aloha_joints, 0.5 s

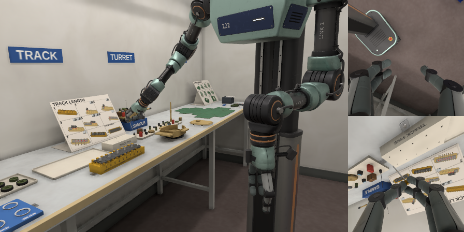R joints -42 54 90 -10 -54 48, 231 -689 151, 19 -72 -67, 97 2 26, 0, tips 0 -7 145, 12 10 147, -12 3 144. L joints -13 -1 101 -1 -91 -131, 333 234 103, -4 1 -100, 65 76 -2, 62, tips 0 40 146, 12 -39 147, -12 -39 147. Torso joints 945. Base. Camera 861 568 441, -59 -78 -20, -80 61 -3
[-0.226, -0.012, 1.769, -0.016, -1.584, -2.280, 0.49, 0.000, 0.040, 0.146, 0.012, -0.039, 0.147, -0.012, -0.039, 0.147, -0.739, 0.934, 1.572, -0.171, -0.941, 0.837, 0.00, 0.000, -0.007, 0.145, 0.012, 0.010, 0.147, -0.012, 0.003, 0.144, 0.945, 0.000, 0.000, 0.000]

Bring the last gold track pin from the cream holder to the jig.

[-0.226, -0.013, 1.770, -0.017, -1.584, -2.280, 0.49, 0.000, 0.040, 0.146, 0.012, -0.038, 0.147, -0.012, -0.038, 0.147, -0.792, 0.779, 1.735, -0.382, -0.910, 0.070, 0.00, 0.000, 0.001, 0.141, 0.012, 0.001, 0.143, -0.012, 0.001, 0.144, 0.945, 0.000, 0.000, 0.000]
